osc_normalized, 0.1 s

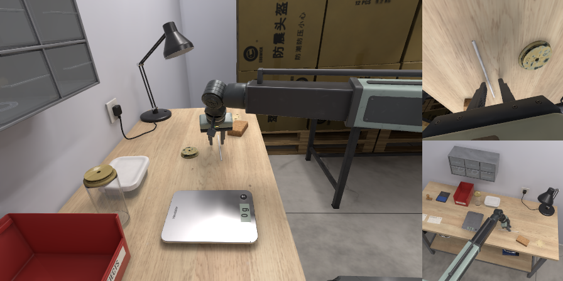R 767 -353 27, 5 -49 -87, 100 9 0, 32. Camera 715 415 439, 8 -88 -47, -100 -6 -6

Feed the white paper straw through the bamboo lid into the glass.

[0.000, 0.000, 0.068, 0.000, 0.000, 0.000, 0.42]
